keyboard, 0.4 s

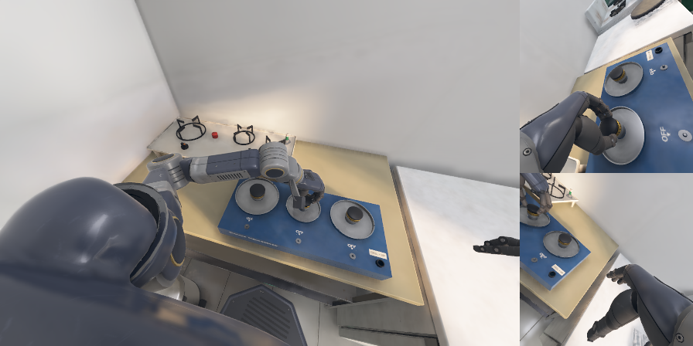R 466 385 54, 0 100 0, 14 0 99, 96, tips 15 -12 123, 21 106 124, 4 106 125, -13 107 122, -28 104 102. L 153 495 297, 3 100 1, -97 4 -24, 31, tips 14 -23 124, 24 -68 125, 6 -69 125, -10 -43 56, -22 -42 51. Base. Head 28 50. Camera 610, 0 77 64, 100 0 0

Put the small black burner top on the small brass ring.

L> f8 w1 x15
